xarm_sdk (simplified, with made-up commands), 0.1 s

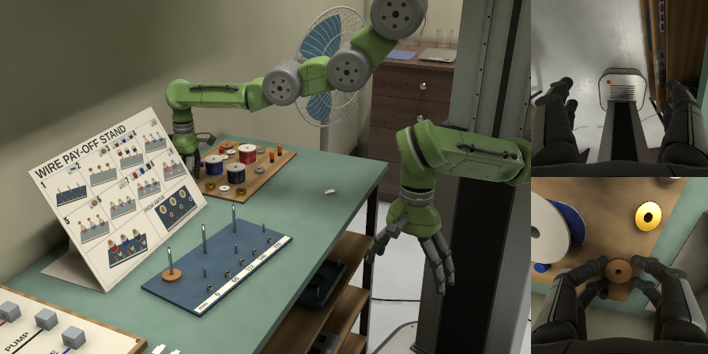R 293 -724 24, 0 0 -100, 82 57 0, 31, tips 19 -23 147, 18 24 146, -18 26 147, -18 -24 146. L 387 35 111, 0 0 -100, 0 -100 0, 126, tips 18 74 147, 18 -74 147, -18 -74 147, -18 74 147. Base. Camera 1205 430 748, -65 -61 -45, -67 74 -3
right.set_servo_cartesian([293.1, -723.8, 23.8, -179.9, 0.0, 124.9])
right.set_gripper_position(209)
right.move_thumb(18.8, -22.6, 146.8)
right.move_index(18.4, 24.4, 146.4)
right.move_middle(-18.4, 26.0, 146.6)
right.move_ring(-18.4, -24.4, 146.2)
left.set_servo_cartesian([387.3, 34.9, 110.7, -180.0, 0.1, 0.0])
left.set_gripper_position(850)
left.move_thumb(18.4, 74.0, 146.6)
left.move_index(18.4, -74.1, 146.5)
left.move_middle(-18.4, -74.1, 146.5)
left.move_ring(-18.4, 74.1, 146.5)
base.move(0.0, 0.0, 0.0)

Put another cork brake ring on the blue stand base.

right.set_servo_cartesian([292.3, -723.1, 21.5, -179.9, 0.0, 124.9])
right.set_gripper_position(154)
right.move_thumb(18.8, -16.8, 146.8)
right.move_index(18.4, 20.5, 146.4)
right.move_middle(-18.4, 21.0, 146.6)
right.move_ring(-18.4, -20.5, 146.2)
left.set_servo_cartesian([387.4, 34.4, 110.9, -179.9, 0.2, 0.0])
base.move(0.1, 0.1, 0.0)
